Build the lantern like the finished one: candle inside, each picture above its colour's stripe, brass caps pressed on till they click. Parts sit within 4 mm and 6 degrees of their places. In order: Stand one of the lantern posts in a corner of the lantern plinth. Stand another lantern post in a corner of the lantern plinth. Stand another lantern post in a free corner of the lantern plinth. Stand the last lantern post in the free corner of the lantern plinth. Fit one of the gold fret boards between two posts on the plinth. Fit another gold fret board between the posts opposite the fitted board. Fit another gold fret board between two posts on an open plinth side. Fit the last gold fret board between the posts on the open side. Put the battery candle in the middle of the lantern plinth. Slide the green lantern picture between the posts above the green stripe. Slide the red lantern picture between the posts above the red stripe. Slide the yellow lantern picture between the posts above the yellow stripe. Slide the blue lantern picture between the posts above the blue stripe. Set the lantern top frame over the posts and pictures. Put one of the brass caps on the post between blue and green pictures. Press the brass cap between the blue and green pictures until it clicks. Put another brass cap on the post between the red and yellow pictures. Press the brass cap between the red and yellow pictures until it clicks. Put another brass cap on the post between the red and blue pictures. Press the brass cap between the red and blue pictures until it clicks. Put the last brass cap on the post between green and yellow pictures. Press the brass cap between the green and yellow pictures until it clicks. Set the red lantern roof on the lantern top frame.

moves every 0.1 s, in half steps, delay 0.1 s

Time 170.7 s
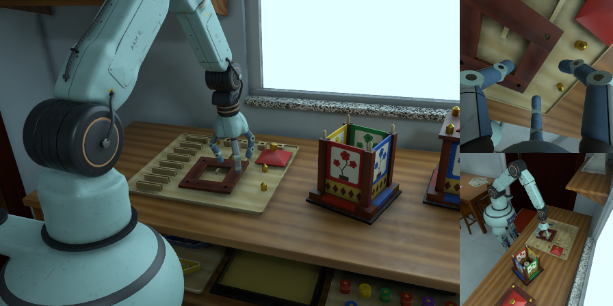C527 R496647526506600505592496461076t500454647i540523647m460523647e467513478

hold
R500498500
hold
R500502500
R500510502500498500500
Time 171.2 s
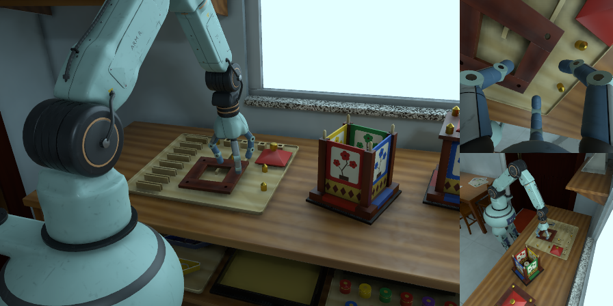C527 R496647526506600505592496461076t500454647i540523647m460523647e467513478

R500520502
R500536502
R500548500502500500500
R500544500
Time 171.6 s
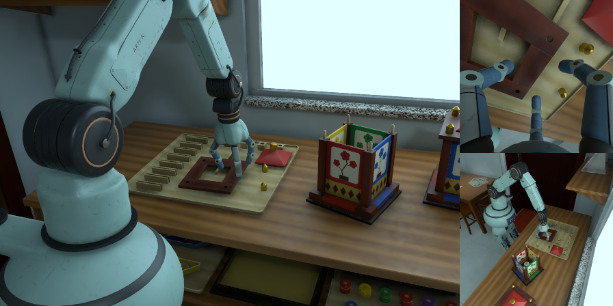C527 R496653526506600505592496462076t500454647i540523647m460523647e468516480

R500532500
R500518500
R500506500
hold
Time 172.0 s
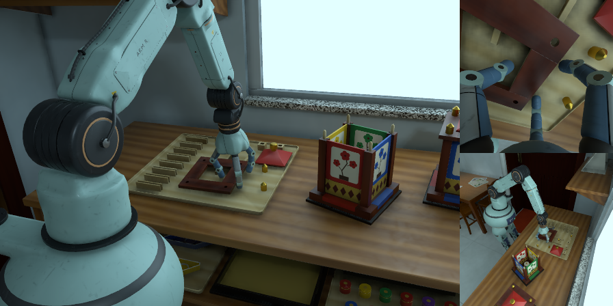C527 R496659526506600506592496462076t500454647i540523647m460523647e470521483

hold
Rt500505500i496498500m504497500
hold
Rt500505500i496498500m504498500
Rt500505500i496497500m504498500
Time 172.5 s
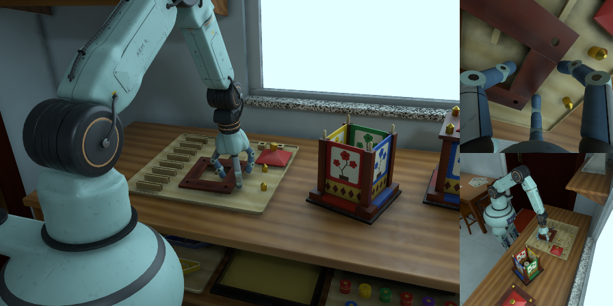C527 R496659526506600506592496462068t500458647i537521647m463521647e470521483

Rt500505500i496497500m505498500
Rt500505500i496497500m504498500
Rt500505500i495498500m504497500
Rt500505500i495498500m504497500
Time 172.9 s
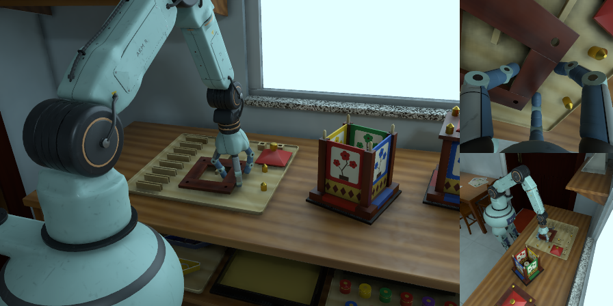C527 R496659526506600506592496462058t500463647i533518647m467519647e470521483

Rt500500499i495498500m504497500
Rt500499500i501500500m505497500
hold
Ri502500500m505497500
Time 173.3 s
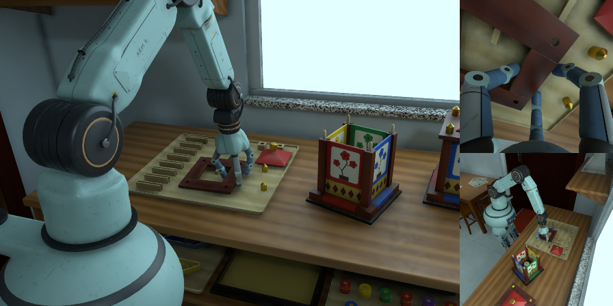C527 R496659526506600506592496462054t500463647i530518647m471517647e470521483

Rm505497500
Rm505496500
Rm505496500
Rm506495499
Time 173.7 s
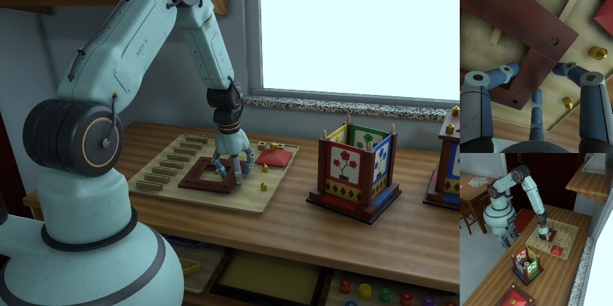C527 R496659526506600506592496462052t500462647i531518647m475515648e470521483

Rt500503499i498499499m503497498
Rt500510497i490494497m509493495
Rt500516495i483490494m516489492
Rt500520494i480488492m519486490
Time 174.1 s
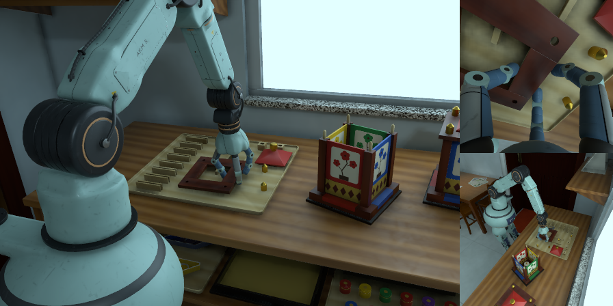C527 R496659526506600506592496462046t500463647i527516645m479515646e470521483

R500486500i486490494m515486491
R500462500t500521493i493490496m510485493
R500436500t500519494i498491498m506485495
R500412498i500491499m504484496
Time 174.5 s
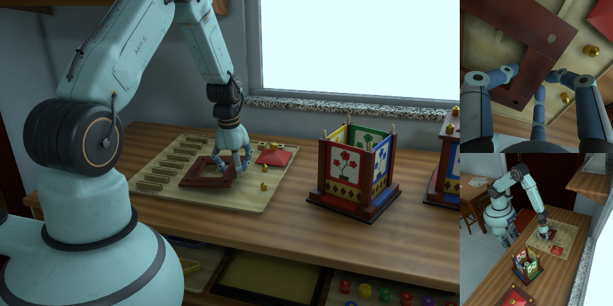C527 R496654526506600506592496462034t500463647i516513642m488514643e469519482

R508396497500500502500m503483496
R521390491498502502500t500520494i500490499m502482496
R541400480498504502500
R566412470498508502500
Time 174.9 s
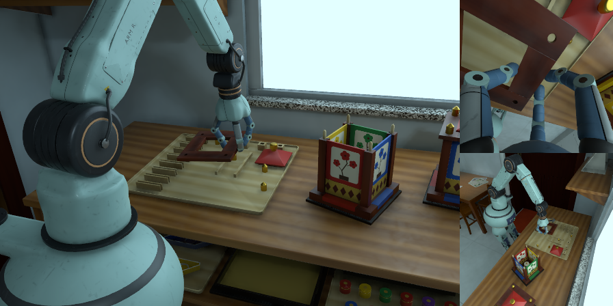C527 R499631525506600505592497461035t500462647i517512643m487513644e465506472

R585432463499510504500t500521493i501490498m501482495
R597448457499510504500
R600460454499512504500i503490498
R604464452498512502500
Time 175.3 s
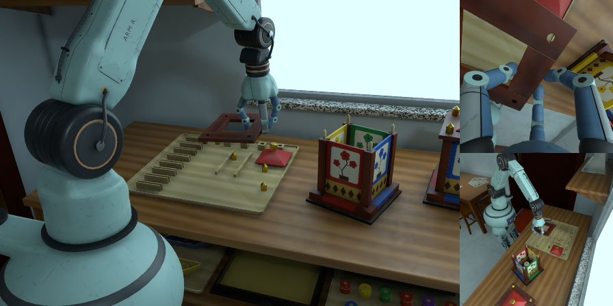C527 R518618516504600504589499455034t500461647i516511643m487511644e469501462

R604468452496512503500
R604470454497512505500i504490499m500484496
R604470454499512504500
R604470454500510502500
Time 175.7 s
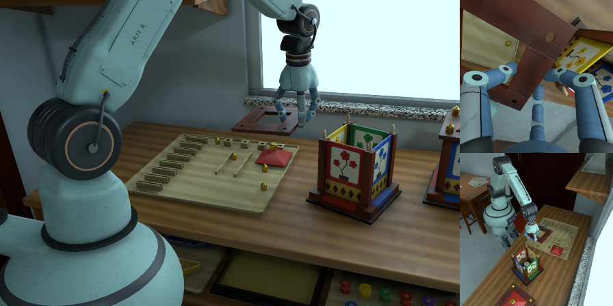C527 R541611506501600503585501447035t500461647i517510643m487511644e479504458

R604468454498510502500
R602468454498512502500
R605472456498512502500
R603474456500512502500
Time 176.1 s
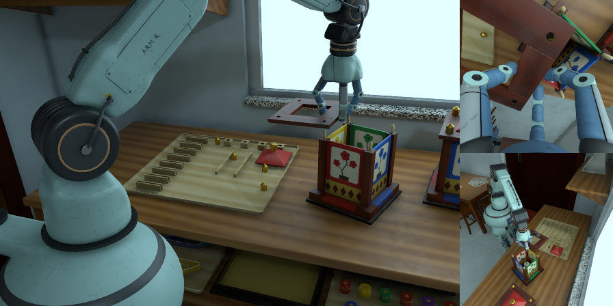C527 R563604496499600502580502440035t500461647i518510643m487511644e491511454

R599486457501510504500
R587502462498510502500
R565520474498508500500
R536530486500504500500t500523492i504491500m499484497
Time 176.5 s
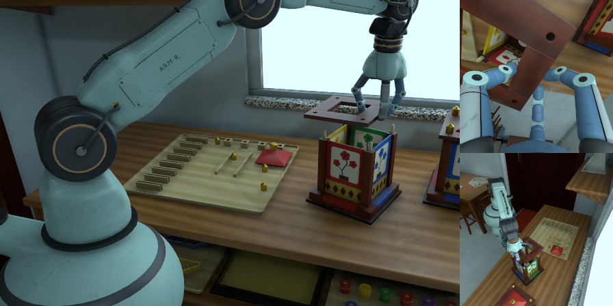C527 R583603487497600501575503434035t500461647i518510643m487511644e505527451

R514526496
R504512497
hold
R500498500
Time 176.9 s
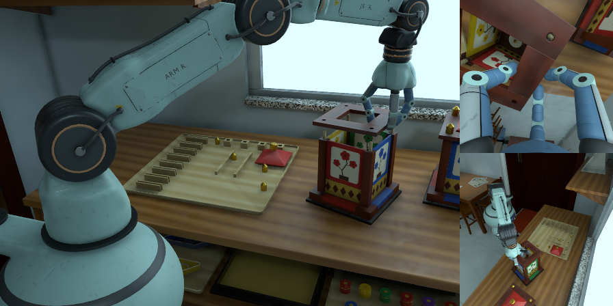C527 R586607486496600501574503433035t500461647i518510643m487511644e509534451

hold
R500504498504502501500
R499512492507506503500
R498516490507506503500
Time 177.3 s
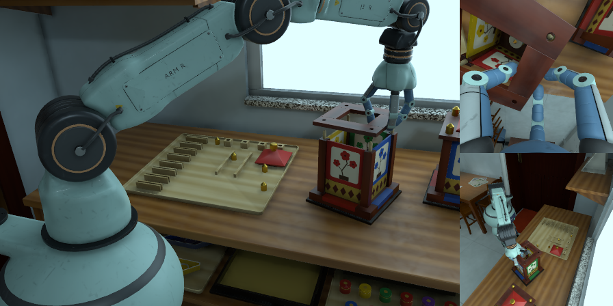C527 R586608486496600503573505432035t500461647i518510643m487511644e509534450

R499512496
R500510500
R500512502
R500512500
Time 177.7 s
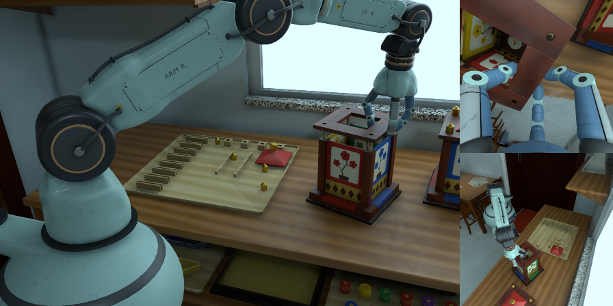C527 R586611485495600505572507431035t500461647i518510643m487511644e510533449

R500510500
R500506500
R500504500
R500504500
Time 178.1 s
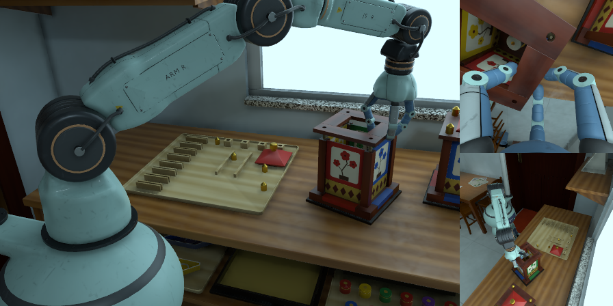C527 R586613485495600505572507431035t500461647i518510643m487511644e510534449

R500506500
hold
R498502500
hold
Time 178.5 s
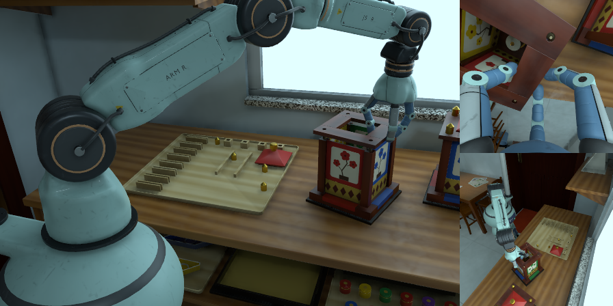C527 R586614485495600505572507431035t500461647i518510643m487511644e510534449

hold
R500498500
R500502500
R500512500
R500518500
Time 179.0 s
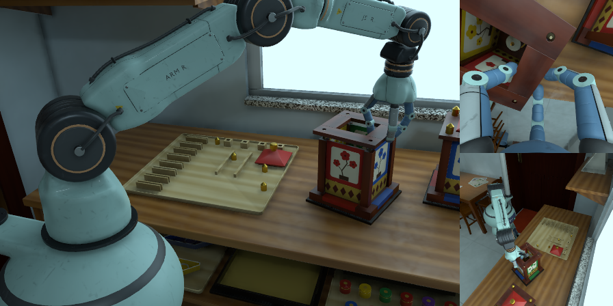C527 R586615485495600505572507431035t500461647i518510643m487511644e510535449

R500516500
R500510500
hold
hold
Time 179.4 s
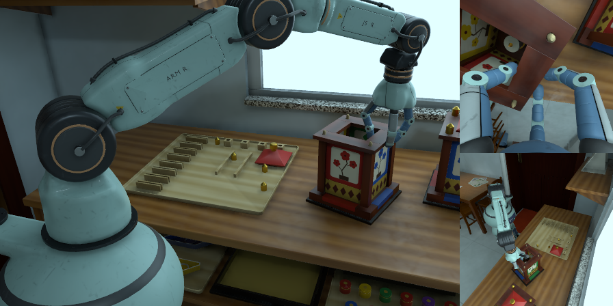C527 R586618485495600505572507431035t500461647i518510643m487511644e511536450

hold
Rt500512497i501497500m501495499
Rt500501500i499500500m501500500
Rt500498500i502501500m498501500
Rt500496500i504501500m495501500
Rt500490499i516508501m482507501
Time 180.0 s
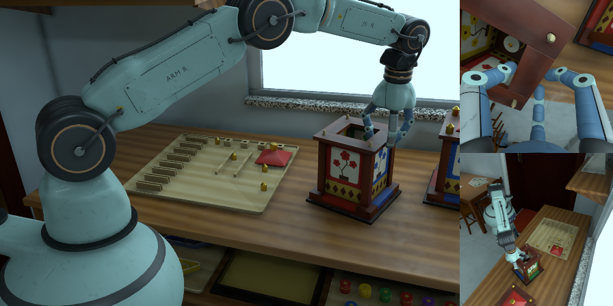C527 R586618485495600505572507431040t500458647i519512644m486513644e511536450

Rt500487499i521511502m472511501
Rt500493500i516509503m478509502
Rt500502500m488505501
Rt500507500m497501501
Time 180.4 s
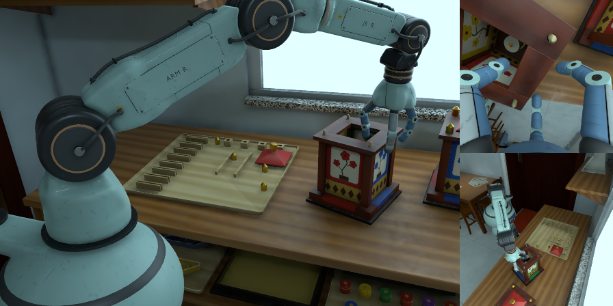C527 R586618485495600505572507431076t500448647i537521646m462522646e511536450

Rt500506500
R498486500i501500500
R498462500
R498458500
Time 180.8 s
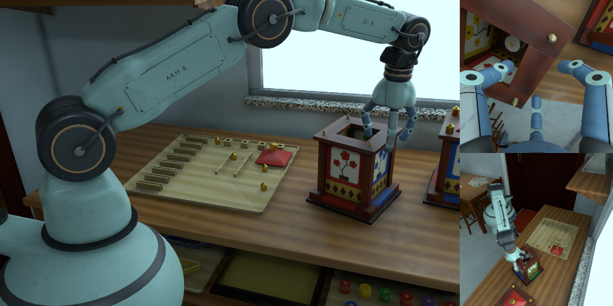C527 R586614485495600505572507431074t500455647i538522647m461523647e510534449

R498476500
hold
hold
R470472519498488500500t500506500i495497500m505497500
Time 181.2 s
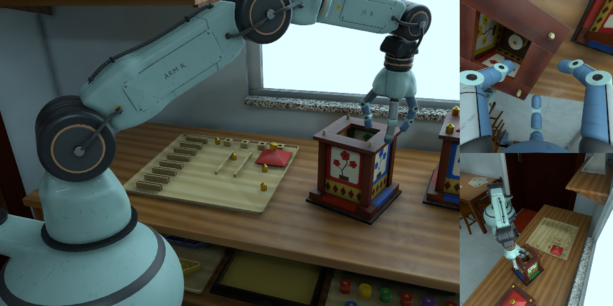C527 R586611485495600505572507431074t500455647i539522647m461523647e510533449

R439446538496476499500t500512500i489494500m510494500
R411454556496466499500t500512500m510494500
R399482566494460499500t500512500i489494500m511494500
R397504570492456499500t500512500i489494500m511494500
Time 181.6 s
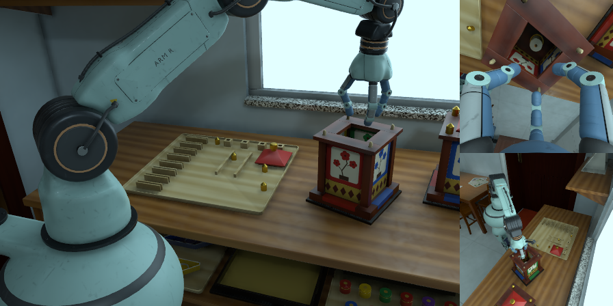C527 R572603494495600502584505446052t500466647i530517647m470518647e501522453

R399512570494456499500t500504499i494497499m505497499
R402516572494458499500t500517493i479488490m520488490
R404518573493458497500t500505499i494496498m506496498
R406518575495458497500t500517494i481489490m519489490
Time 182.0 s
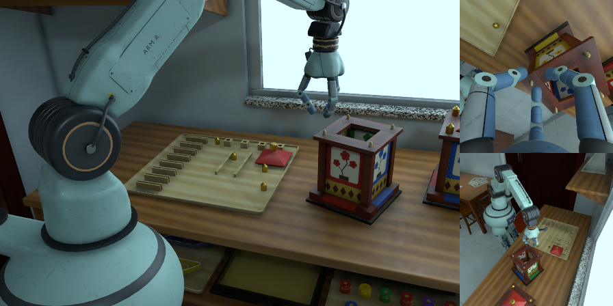C527 R550606509498600495597501476020t500480644i515509643m484509643e488513460

R409516577495458497500t500495504i507504505m494503505
R410518576495458497500t500505499i493496498m507496498
R411518580495458497500t500491504i511507506m489506506
R413516582497458496500
